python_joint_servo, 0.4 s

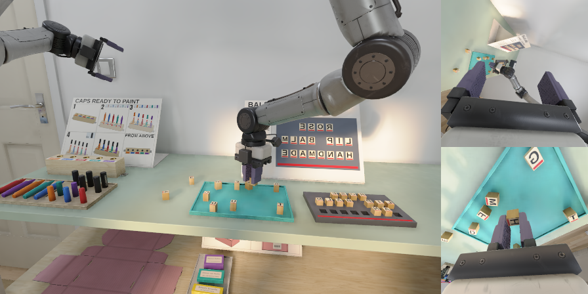R joints 7 32 -67 97 20 -70 83, 237 -149 865, 0 0 -100, -33 -94 0, 19. L joints -42 11 40 136 92 -74 22, 224 328 1194, 62 -66 -42, 27 -33 91, 94. Torso joints 724. Base. Camera -434 -331 1151, 89 38 -27, 39 -92 0
right.servo_j([0.123, 0.564, -1.175, 1.698, 0.341, -1.230, 1.444])
right.gripper.move(0.019)
left.servo_j([-0.729, 0.192, 0.701, 2.376, 1.611, -1.296, 0.391])
left.gripper.move(0.094)
torso.move(0.724)
base.move(0.000, 0.000, 0.000)

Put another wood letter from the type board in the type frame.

right.servo_j([0.243, 0.793, -1.326, 1.746, 0.473, -1.061, 0.968])
right.gripper.move(0.010)
left.servo_j([-0.729, 0.192, 0.701, 2.377, 1.611, -1.296, 0.393])
